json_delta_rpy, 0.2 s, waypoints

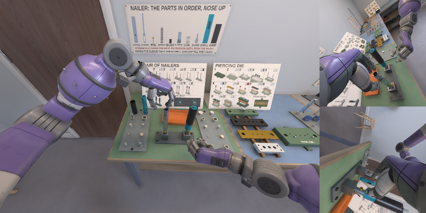R 434 -90 885, 87 37 -34, -39 92 0, 18, tips 15 24 124, 15 70 126, 6 44 74, -10 40 66. L 482 61 1022, 2 -5 -100, -39 92 -5, 33, tips 15 -23 124, 24 -71 126, 6 -71 125, -10 -40 66. Base. Head 10 42. Camera 177 14 1296, 73 13 -67, 17 -99 0

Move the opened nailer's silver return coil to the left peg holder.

{"right": {"position": {"x": -0.3, "y": 0.5, "z": 0.2}, "thumb": {"thumb_x": -0.1, "thumb_y": 0.1, "thumb_z": 0.0}, "index": {"index_x": -0.1, "index_y": -0.4, "index_z": 0.0}, "middle": {"middle_x": -0.2, "middle_y": 0.3, "middle_z": -0.3}, "ring": {"ring_x": 0.0, "ring_y": 0.0, "ring_z": 0.1}}, "left": {"position": {"x": 10.1, "y": -16.6, "z": -24.0}, "rotation": {"roll": -0.2, "pitch": -0.4, "yaw": 0.1}, "thumb": {"thumb_x": -0.1, "thumb_y": 0.1, "thumb_z": -0.1}, "index": {"index_x": 0.0, "index_y": -0.2, "index_z": 0.2}, "middle": {"middle_x": 0.0, "middle_y": 0.0, "middle_z": 0.2}, "ring": {"ring_x": 0.0, "ring_y": 0.1, "ring_z": -0.5}}, "base": {"forward": -0.1, "left": 0.0, "turn_left": 0.0}}
